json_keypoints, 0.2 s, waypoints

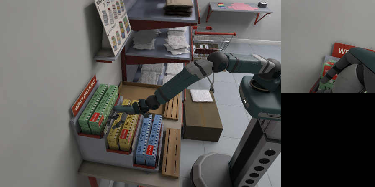R 825 386 1142, 47 57 -67, 84 -8 53, 9, tips 14 26 124, 17 56 126, 7 45 62. Base. Camera 556 987 1845, 15 -77 -62, -98 -19 -1
{"arm": {"points": [768.4, 317.9, 1223.1, 813.0, 387.1, 1134.6, 837.5, 384.9, 1150.1], "thumb": [13.6, 26.2, 124.2], "index": [17.1, 55.5, 126.1], "middle": [6.7, 45.0, 62.4]}, "base": [0.0, 0.0, 0.000]}

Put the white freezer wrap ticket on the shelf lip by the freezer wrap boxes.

{"arm": {"points": [768.1, 318.1, 1222.5, 812.7, 388.2, 1134.7, 837.5, 385.8, 1150.3], "thumb": [13.4, 26.2, 124.1], "index": [16.9, 55.1, 126.0], "middle": [6.6, 45.6, 62.7]}}
